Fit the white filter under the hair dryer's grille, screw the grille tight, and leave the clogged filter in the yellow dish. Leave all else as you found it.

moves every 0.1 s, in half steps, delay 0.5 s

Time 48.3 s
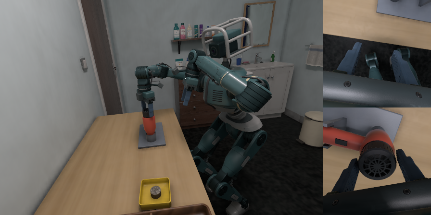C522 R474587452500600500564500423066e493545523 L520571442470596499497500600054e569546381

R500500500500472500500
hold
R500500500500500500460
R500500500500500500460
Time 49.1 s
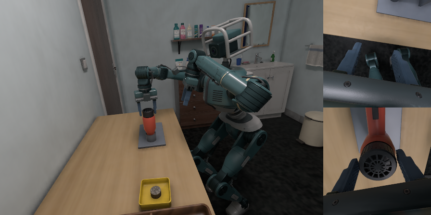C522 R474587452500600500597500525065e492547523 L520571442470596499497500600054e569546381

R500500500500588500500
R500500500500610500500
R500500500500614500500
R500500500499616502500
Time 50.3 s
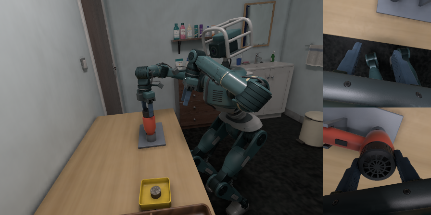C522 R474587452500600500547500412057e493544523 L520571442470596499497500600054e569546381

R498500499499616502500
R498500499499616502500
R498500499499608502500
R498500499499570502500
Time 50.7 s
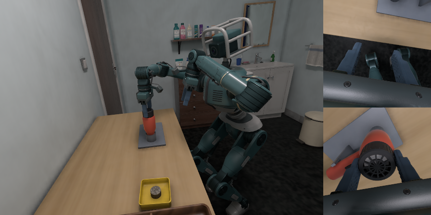C522 R474587452500600501457501410057e494541523 L520571442470596499497500600054e569546381

hold
hold
hold
R498500499498500503510
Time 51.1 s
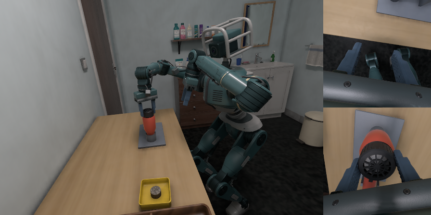C522 R474588452501600501405501470057e496539523 L520571442470596499497500600054e569546381

R498500499499502502509
hold
R500500500
R500500500499474502500
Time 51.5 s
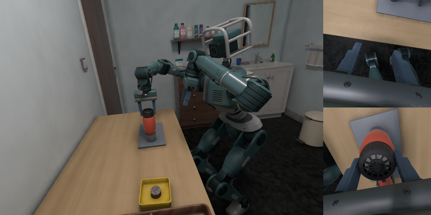C522 R474588452501600501400501490057e496538523 L520571442470596499497500600054e569546381

R500500500499432502500
R500500500500400500500
R500500500503388500500
R502500501503386500500
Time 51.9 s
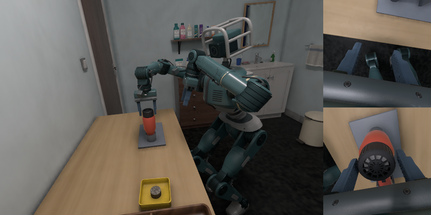C522 R474588452501600500400501491066e496538523 L520571442470596499497500600054e569546381

R501500498500386500500
R500500500500386500500
R500502500500386500500
R500502500500386500500
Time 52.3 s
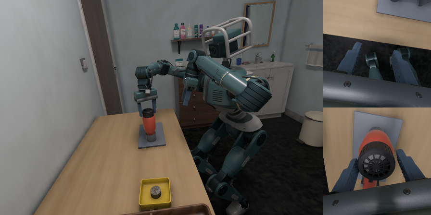C522 R474587452500600500423500436066e495540523 L520571442470596499497500600054e569546381

R500500500500386500500
R500500500502388501500
R500500500502388501500
R500500500500386500500
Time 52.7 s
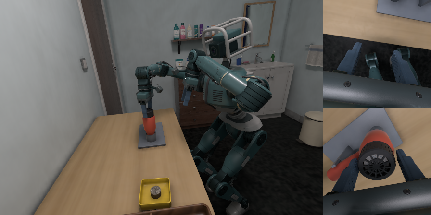C522 R474588452500600500494500400066e494543523 L520571442470596499497500600054e569546381

R500500500501386498500
R500500500501386498500
R500500500500386500500
R500500500500386500500
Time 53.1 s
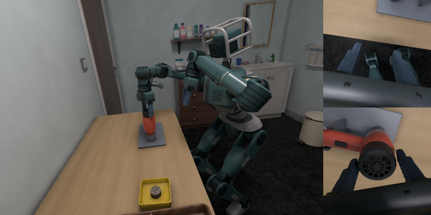C522 R474588452499600500568500426066e493545523 L520571442470596499497500600054e569546381

R500500500500386500500
R500500500500386500500
R500500500502386501500
R500500500502388501500
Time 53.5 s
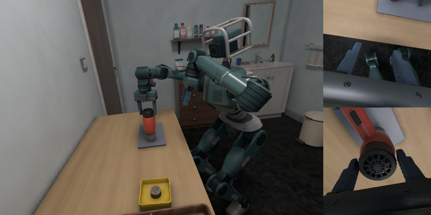C522 R474587451500600500600500499066e492547523 L520571442470596499497500600054e569546381

R500500500501386498500
R500500500501410498500
R500500500500454500500
hold
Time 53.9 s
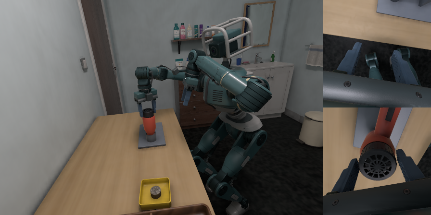C522 R474587452500600500570500572066e492548523 L520571442470596499497500600054e569546381

R500502500500500500500
R500502500500500500460
R500500500500500500460
R500500500500500500460
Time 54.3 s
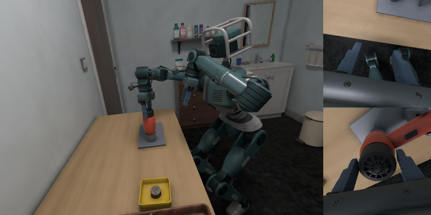C522 R474587452500600500517500599066e492549522 L520571442470596499497500600054e569546381

R500500500500500500460
R500500500500500500490
R500500500500500500490
R500500500500524500490
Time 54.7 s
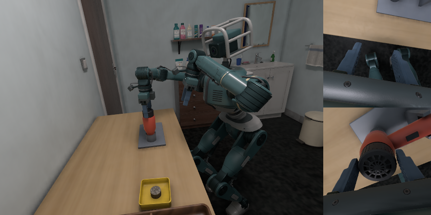C522 R474588452500600500516500599058e492549523 L520571442470596499497500600054e569546381

R500500500500568500500
R500500500500602500500
R500500500500614500500e504486501
R500500500500616500500
R500500500499616502500
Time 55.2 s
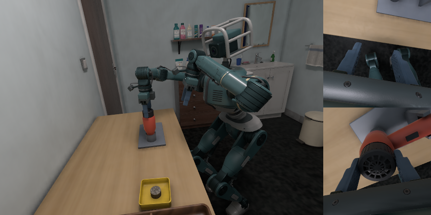C522 R474588452500600500522500598058e492549523 L520571442470596499497500600054e569546381

R500500500499616502500
R498500499499616502500
R498500499499616502500
R498500499499616502500
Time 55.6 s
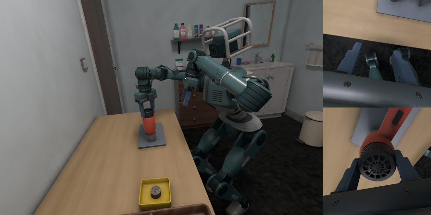C522 R474588452500600500583500555058e492547523 L520571442470596499497500600054e569546381

R498500499499616502500
R498500499499616502500
R498500499499618502500
R498500499500616503500
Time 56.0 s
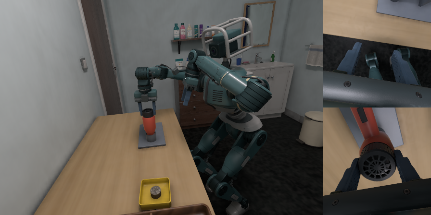C522 R474588452500600500597500476058e493546523 L520571442470596499497500600054e569546381

R498500499500616503500
R499500502500616503500e506482502
R499500502500604503500
R499498502500584503500
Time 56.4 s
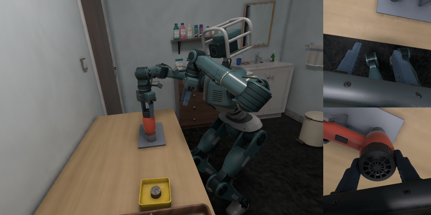C522 R474588452501600500548500412058e493545523 L520571442470596499497500600054e569546381

R500498500500560503500
R500498500499540502500
R498498499500528500500
R498498499500522500500
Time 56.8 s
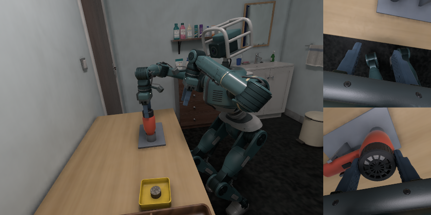C522 R474588452501600500479500402058e494543523 L520571442470596499497500600054e569546381

R500498500500522503500
R500498500500522503500
R500498500499524502500
R500498500500524500500
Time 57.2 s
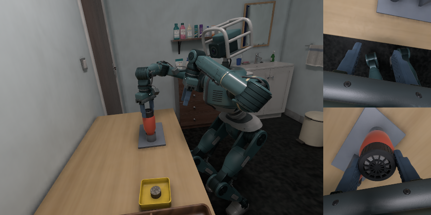C522 R474588452501600500441500419058e494541523 L520571442470596499497500600054e569546381

R500498500500520500500
R500498500499514502500
R500498500499510502500
R500498500500510500500
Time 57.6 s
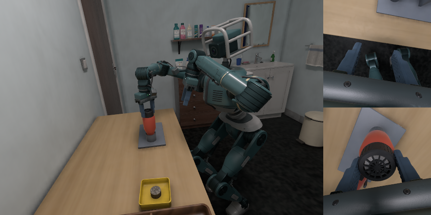C522 R474588452500600500429500429058e495541523 L520571442470596499497500600054e569546381

R498498499500510500500
R500498500500508503500
R500498500500508503500
R500498500499510502500
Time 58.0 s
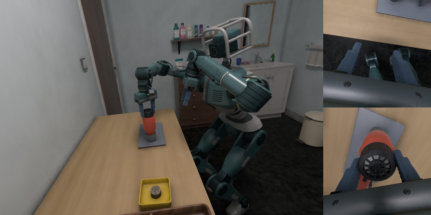C522 R474588452500600500423500436058e495540523 L520571442470596499497500600054e569546381

R500500500500500500500
hold
hold
hold
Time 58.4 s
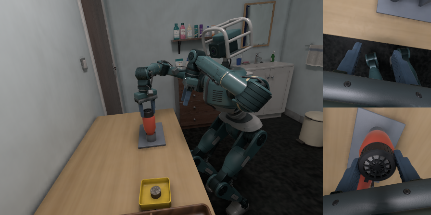C522 R474588452500600500420500440058e495540523 L520571442470596499497500600054e569546381

hold
R500500500500500500516
hold
hold
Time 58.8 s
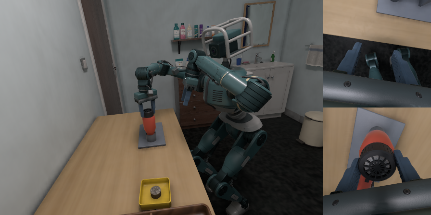C522 R474588452500600500420500440058e495540523 L520571442470596499497500600054e569546381

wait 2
R500488500
R500470500
R503454502499498502500
R504448508498494503500
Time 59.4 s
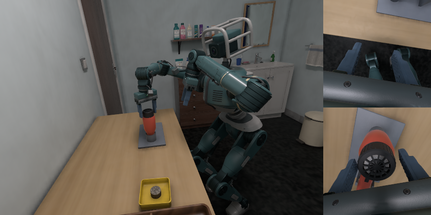C522 R474588452500600500420500440074e495540523 L520571442470596499497500600054e569546381

R509446524495488506500
R520448544496484509500
R523454554493480512500
R522464551492476514500
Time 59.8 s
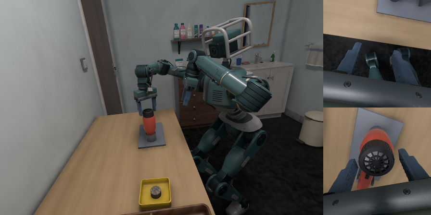C522 R474583452500600500420500440074e496538523 L520571442470596499497500600054e569546381

R522472548491472516500
R524474552491470516500
R526472556491470516500
R528474560491472516500
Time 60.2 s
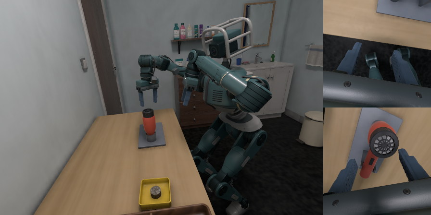C522 R477573458494600497426494433074e496533530 L520571442470596499497500600054e569546381

R527478554492476514500
R521482545493482510500
R513488527496490505500
hold
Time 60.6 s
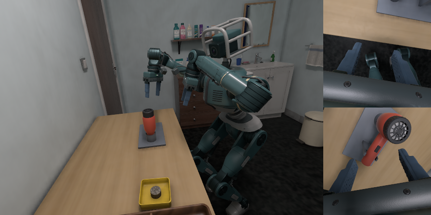C522 R481567469485598488442481421074e495529547 L520571442470596499497500600054e569546381

hold
R500500500
hold
hold
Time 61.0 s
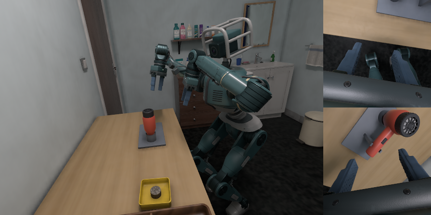C522 R486563480478595479457471414074e497528564 L520571442470596499497500600054e569546381

hold
hold
hold
hold
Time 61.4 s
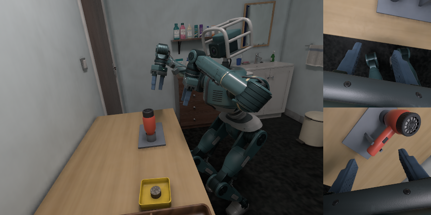C522 R486563480478595479458471414074e497528564 L520571442470596499497500600054e569546381

hold
hold
hold
hold
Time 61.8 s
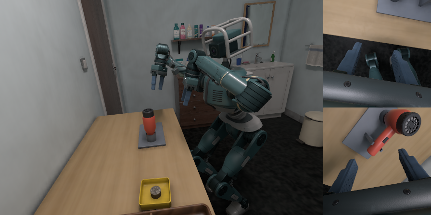C522 R486563480478595479457471414074e497528564 L520571442470596499497500600054e569546381

hold
hold
hold
hold
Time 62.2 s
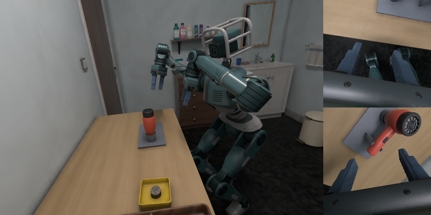C522 R486563480478595479457471414074e497528564 L520571442470596499497500600054e569546381

done
